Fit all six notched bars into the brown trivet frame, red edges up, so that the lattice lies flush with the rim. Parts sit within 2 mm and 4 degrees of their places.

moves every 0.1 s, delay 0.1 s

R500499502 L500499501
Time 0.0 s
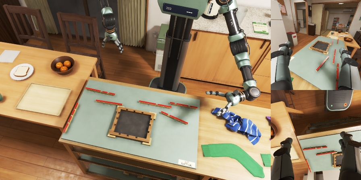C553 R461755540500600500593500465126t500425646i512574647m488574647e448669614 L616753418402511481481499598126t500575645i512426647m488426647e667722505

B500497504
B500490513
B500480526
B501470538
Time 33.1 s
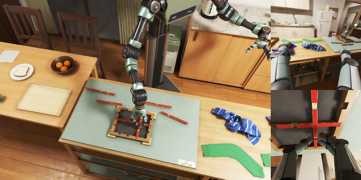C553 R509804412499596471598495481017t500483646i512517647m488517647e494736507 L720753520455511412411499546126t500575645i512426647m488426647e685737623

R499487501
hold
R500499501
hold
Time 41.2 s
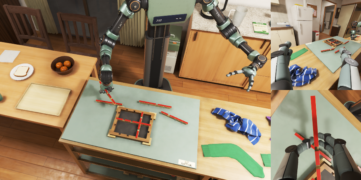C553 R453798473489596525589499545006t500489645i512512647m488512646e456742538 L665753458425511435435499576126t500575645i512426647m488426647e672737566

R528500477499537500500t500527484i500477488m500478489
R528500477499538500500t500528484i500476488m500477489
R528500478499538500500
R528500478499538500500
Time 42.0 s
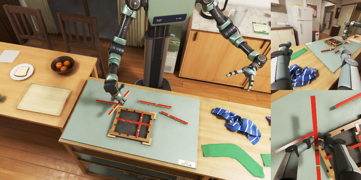C553 R478798452518596520578498437006t500489645i512511647m488512646e471742521 L665753458425511435435499576126t500575645i512426647m488426647e672737566

R529499478499539500500
R528499478499538500500
R529499479499538500500
R529501479499538500500t500525486i500478489m500479490
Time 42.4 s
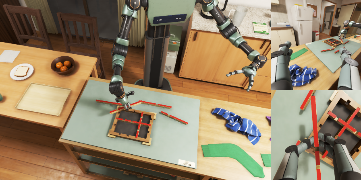C553 R491799442526596506532498405006t500489645i512511647m488512646e477743518 L666753458425511435435499576126t500575645i512426647m488426647e672737566

R526508481499534500500t500528484i500476488m500477488
R522515484499529499500
R513518491499517499500t500525486i500478489m500479490
R504517498500506500500t500527484i500475487m500477488
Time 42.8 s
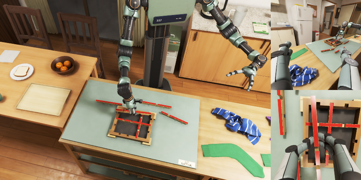C553 R503803433526596492481497402006t500489645i512511647m488512646e486744517 L666753458425511435435499576126t500575645i512426647m488426647e672737566

R499510501t500525486i500477489m500479490
Rt500520490i500482492m500483492
hold
hold
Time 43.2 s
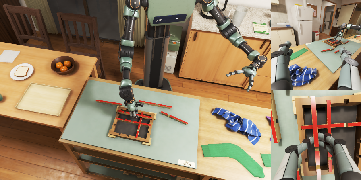C553 R504807432525596491475497403006t500489645i512512647m488512646e488745517 L665753458424511435435499576126t500575645i512426647m488426647e672737566

R500501501498501499500
R500503502497501498500
R500503503
R500502502498500499500
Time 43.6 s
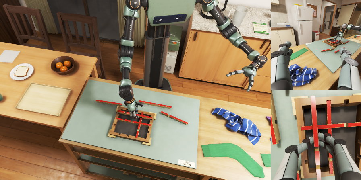C553 R504808432527596488474495403006t500489645i512512647m488512646e487745519 L666753458424511435435499576126t500575645i512426647m488426647e672737566

R500502501
R499502501
R499502500
R500503501
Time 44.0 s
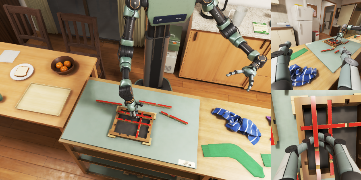C553 R504810432527595487474494404006t500489645i512512647m488512646e487746520 L666753458424511435435499576126t500575645i512426647m488426647e672737566

R500502501
hold
hold
R499500501
R499501501
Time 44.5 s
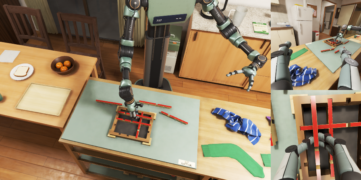C553 R505811432527595487474494404006t500489645i512512647m488512646e487746519 L666753458424511435435499576126t500575645i512426647m488426647e672737566

R499502501
R500502501
R500503501
R500504501
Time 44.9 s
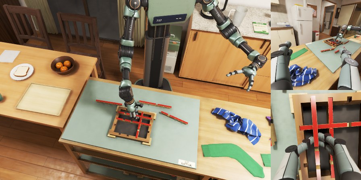C553 R504812432527595487474494404006t500489645i512512647m488512646e487746519 L666753458424511435435499576126t500575645i512426647m488426647e672737566

hold
hold
hold
R499502501
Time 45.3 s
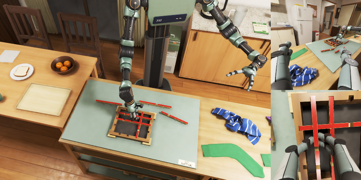C553 R505813432527595487474494404006t500489645i512512647m488512646e487746519 L666753458424511435435499576126t500575645i512426647m488426647e672737566

R500504501t500515493i500486494m500487494
Rt500505498i500495498m500495498
Rt500499500i500501500m500501500
R499500502t500498500i500502500m500502500
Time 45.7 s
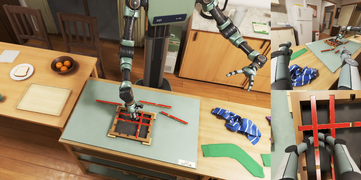C553 R505814432527595487474494404008t500488645i512512647m488512646e488746519 L666753459424511435435499576126t500575645i512426647m488426647e672737566

Rt500497500i500503500m500503500
Rt500497500i500503500m500504500
Ri500503500
hold
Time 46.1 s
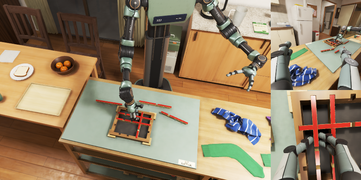C553 R505814432527595487474494404014t500485645i512515647m488515646e488746519 L666753458425511435435499576126t500575645i512426647m488426647e672737566

R499498501t500498500m500503500
R499491501
R500482501m500501500
R500473501m500499500
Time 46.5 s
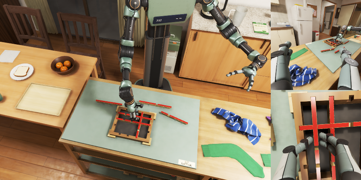C553 R505812432527595487474494404017t500483645i512517647m488518646e487746519 L666753458424511435435499576126t500575645i512426647m488426647e672737566

R499468501
R499471500t500499500
R499478500
R500487501
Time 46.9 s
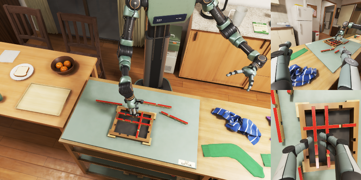C553 R505800432527595486474494404018t500482645i512517647m488517646e485746520 L666753459424511435435499576126t500575645i512426647m488426647e672737566

hold
hold
hold
B501500504
B504501515
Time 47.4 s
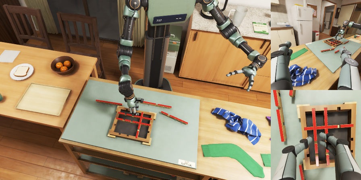C553 R505798432527595487474494404018t500482645i512517647m488517646e485746520 L666753459425511435435499576126t500575645i512426647m488426647e672737566

B507502532
B511503547
B514504557
R501499500 B515505565
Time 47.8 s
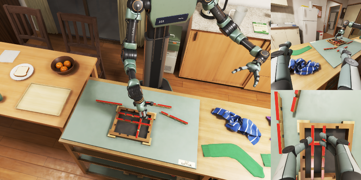C553 R524798424529595490485494401018t500482645i512517647m488517646e493746511 L680753468432511427427499568126t500575645i512426647m488426647e675737574

B515505568
B515505564
B514504558
B511503550
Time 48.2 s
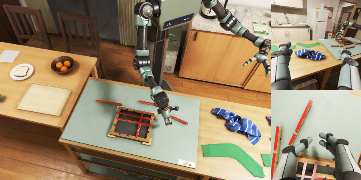C553 R561798415530595496505494400018t500482645i512517647m488517646e513746494 L706753489448511416415499553126t500575645i512426647m488426647e680737592

B508502535
B504502518
hold
hold
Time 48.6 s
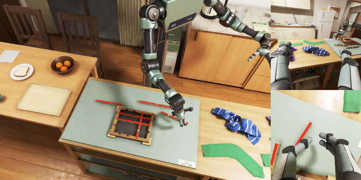C553 R578799413530595498514494401018t500482645i512517647m488517646e526746486 L716754500455511411411499545126t500575645i512426647m488426647e680737602

hold
hold
hold
hold
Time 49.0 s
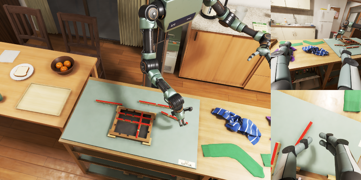C553 R577798413530595498514494401018t500482645i512517647m488517646e525746487 L716753500455511411411499545126t500575645i512426647m488426647e680737602

hold
hold
hold
R498499502500501500500t500499500i500501499m500501500
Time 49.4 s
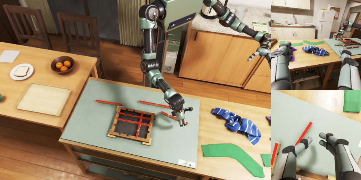C553 R578798413530595498514494401018t500482645i512517647m488517646e526746487 L716753500455511411411499545126t500575645i512426647m488426647e680737602

R494500510499509503500t500496500i500504499m500504500
R489501519499518505500i500504500
R483502531501527505500
R479503537503534505500
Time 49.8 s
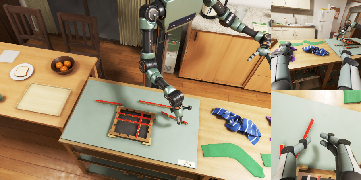C553 R575799418525597493496493400025t500479645i512520646m488520646e523749492 L716753500455511411411499545126t500575645i512426647m488426647e680737602

R479512535505533504500
R483520527507527503500
R491522514505515502500
R497518505
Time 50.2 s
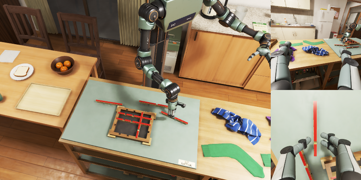C553 R567805432515598491454499411026t500478645i512521647m488521646e517755505 L716753500455511411411499545126t500575645i512426647m488426647e680737602

R499510501
hold
hold
hold
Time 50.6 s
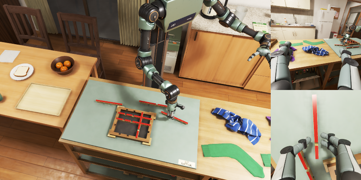C553 R567809432515599492452500412026t500478645i512521647m488521646e517756506 L716753500455511411411499545126t500575645i512426647m488426647e680737602

R499506501
R499513500
R499515500501501499500
R499512500t500504500i500496500m500497500
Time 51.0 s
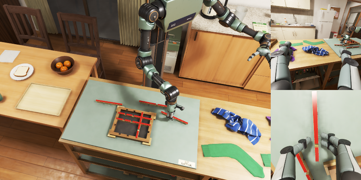C553 R566813432515599492452500412026t500478645i512521647m488521646e518756506 L716753500455511411411499545126t500575645i512426647m488426647e680737602

R499506501t500505500i500495500m500496500
R499502501i500495500m500496500
Rt500505500i500495500m500496500
Rt500505500i500495500m500496500
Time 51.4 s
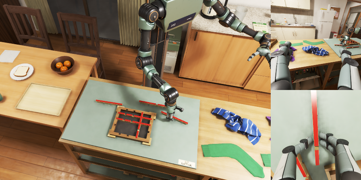C553 R566816432515599492452501412017t500483645i512516647m488517646e518756506 L716753500455511411411499545126t500575645i512426647m488426647e680737602

Rt500505500i500495500m500496500
Rt500505500i500495500m500496500
Rt500499500i500499500m500496500
Rt500505498i500495498m500497499
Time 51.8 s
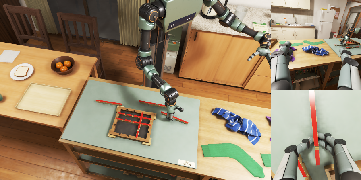C553 R567816432515599492452501412010t500487646i512512647m488514647e518756506 L716753500455511411411499545126t500575645i512426647m488426647e680737602

Rt500517492i500487494m500489495
Rt500527485i500479490m500482491
R499498501t500529482i500477488m500479489
R499489501t500528483i500476488
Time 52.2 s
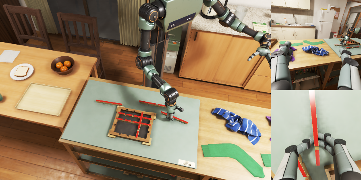C553 R566816432515599492452501412006t500489645i512511647m488512646e518756506 L716753500455511411411499545126t500575645i512426647m488426647e680737602

R499477500t500527484m500478489
R497466500499499500500
R492461499500495500500
R474470496500484500500
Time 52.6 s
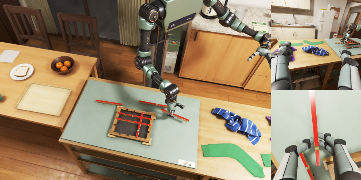C553 R566805432515598492453500412006t500489644i512511647m488512646e516755506 L716753500455511411411499545126t500575645i512426647m488426647e680737602

R455482491500473500500
R444492490500467500500
R441497489500465500500
R441500490500465500500
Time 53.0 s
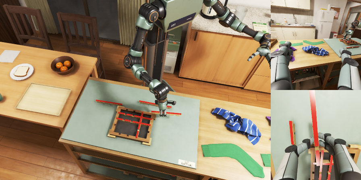C553 R547798429517599498492500400006t500489644i512511647m488512646e498749499 L716753500455511411411499545126t500575645i512426647m488426647e681737602

R442500490500464500500
R442500490500463500500
R443500490499464500500
R442500490499464500500
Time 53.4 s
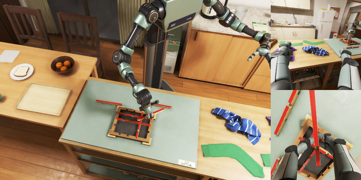C553 R521798424516599507545499411006t500489644i512511647m488512646e481736493 L716753500455511411411499545126t500575645i512426647m488426647e680737602

R441500489500464500500
R441499489500463500500
R445501491499465500500
R451509492499469500500
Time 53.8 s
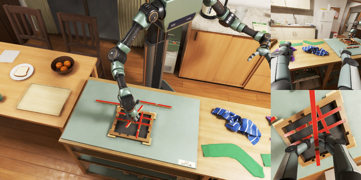C553 R496799420511598514584499446006t500489644i512511647m488512646e474727489 L716753500455511411411499545126t500575645i512426647m488426647e680737602

R460516494500474500500
R478519497500485500500
R493517500
R500509501
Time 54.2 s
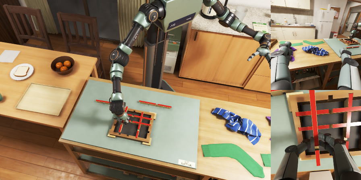C553 R482806417507598516596498473006t500489644i512511647m488512646e478727485 L716753500455511411411499545126t500575645i512426647m488426647e680737602

R501502501500499501500
hold
hold
hold
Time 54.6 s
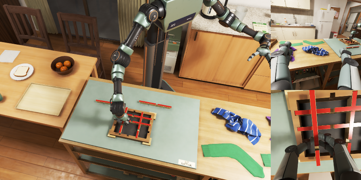C553 R482807417506598516597499474006t500489644i512511647m488512646e480728485 L716753500455511411411499545126t500575645i512426647m488426647e680737602

hold
Rt500526485
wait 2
R500501502499501498500
R499503502499501496500
R498503502
R498502502500500498500
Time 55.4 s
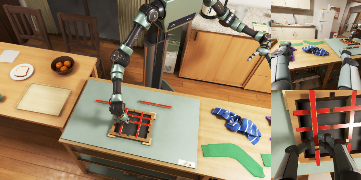C553 R482809418509598516596495473006t500489644i512511647m488512646e479728485 L716753500455511411411499545126t500575645i512426647m488426647e680737602

R499502502500500498500
R500502501
R500503501
R500503501
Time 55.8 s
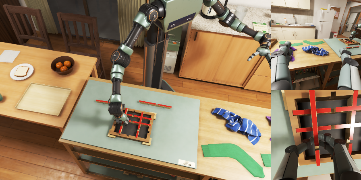C553 R481810418511598516596493473006t500489644i512511647m488512646e480728485 L716753500455511411411499545126t500575645i512426647m488426647e680737602

hold
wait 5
R499499502
hold
hold
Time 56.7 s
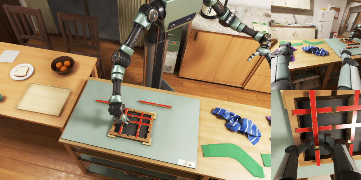C553 R481811418511598516596493473006t500489644i512511647m488512646e480728485 L716753500455511411411499545126t500575645i512426647m488426647e680737602

hold
R500500501
R500501501501500500500
R500502501
R500503501
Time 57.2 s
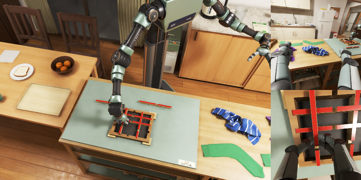C553 R481811418511598516596493473006t500489644i512511647m488512646e481729484 L716753500455511411411499545126t500575645i512426647m488426647e680737602

R500503501
R500503501
hold
hold
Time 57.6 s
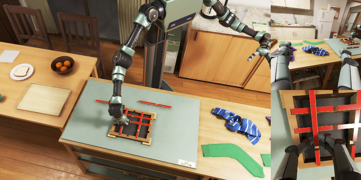C553 R481813418511598517596494473006t500489644i512511646m488512646e483729483 L716753500455511411411499545126t500575645i512426647m488426647e680737602

hold
R500496502
R500493502
R499494501t500525486i500475487m500477488
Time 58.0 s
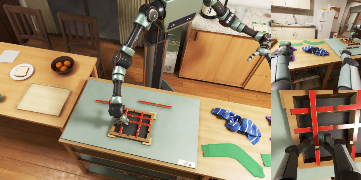C553 R481812418511598517596494473006t500489644i512511647m488512646e483729483 L716753500455511411411499545126t500575645i512426647m488426647e680737602

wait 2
R500499501
hold
R500498501499500500500
R500498500
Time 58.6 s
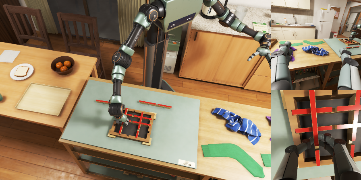C553 R481812418511598517596494473006t500489644i512511646m488512646e482729484 L716753500455511411411499545126t500575645i512426647m488426647e680737602

hold
hold
R500500501
R500502501
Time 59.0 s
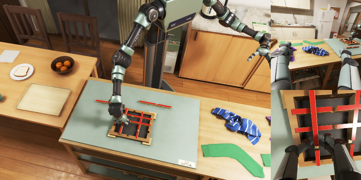C553 R481812418511598516596493473006t500489644i512511646m488512646e481729484 L716753500455511411411499545126t500575645i512426647m488426647e680737602

R500503501
R500503501
hold
hold
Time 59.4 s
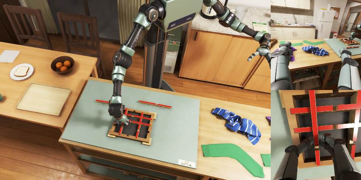C553 R481813418511598516596493473006t500489644i512511646m488512646e483729483 L716753500455511411411499545126t500575645i512426647m488426647e680737602

hold
R500502502499500501500
R500504502t500520490i500481491m500483492
R500503502t500507498i500493498m500494498
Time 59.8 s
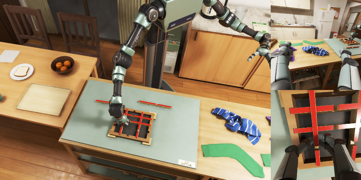C553 R481814418510598515596494473006t500489644i512511646m488512646e483729484 L716753500455511411411499545126t500575645i512426647m488426647e680737602

R500501501t500499500i500501500m500501500
Rt500498500i500502500m500502500
Rt500497500i500503500m500503500
hold
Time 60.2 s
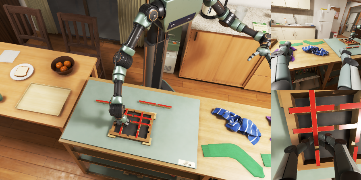C553 R481815418510598515596494473011t500486645i512513647m488514646e483730484 L716753500455511411411499545126t500575645i512426647m488426647e680737602

hold
Rt500499500
Rt500499500
R499497501
R499487501
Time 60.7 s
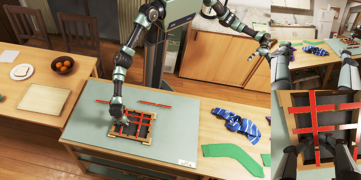C553 R481815418510598515596494473014t500485645i512515647m488516646e483730484 L716753500455511411411499545126t500575645i512426647m488426647e680737602

R501476502499499500500t500496500i500504500m500503500
R506470506496494500500t500494500i500506499m500505500
R512469512494489499500
R518477516491485500500i500503500
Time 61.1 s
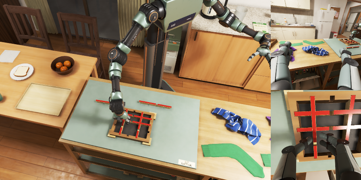C553 R483805419509599512598494479021t500480645i512519646m488519646e475727488 L716753499455511411411499545126t500575645i512426647m488426647e680737602

R522489519487482502500
R524498520484481503500
R527499522482479506500
R531499526480477510500
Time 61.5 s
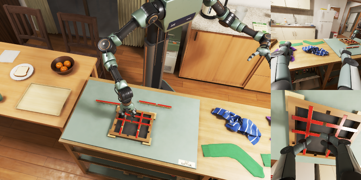C553 R492801426503600493600498507025t500479645i512521647m488520646e460714497 L716753500455511411411499545126t500575645i512426647m488426647e680737602

R535499529481473511500
R539499532486469510500
R541498533493466508500
R541497532504464502500
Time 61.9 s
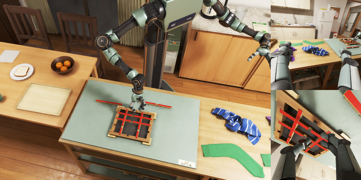C553 R508801439496595469587519546025t500478645i512521647m488521646e455712504 L716753500455511411411499545126t500575645i512426647m488426647e680737602

R540498531512462496500
R540499530515462491500
R538503529512464489500
R533512526505469491500
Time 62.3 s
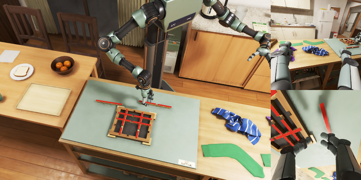C553 R527801452517598487549503587025t500478645i512521647m488521646e458720508 L716753500455511411411499545126t500575645i512426647m488426647e680737601

R524519520499478495500
R513519511498488498500
R503514504
R499507500
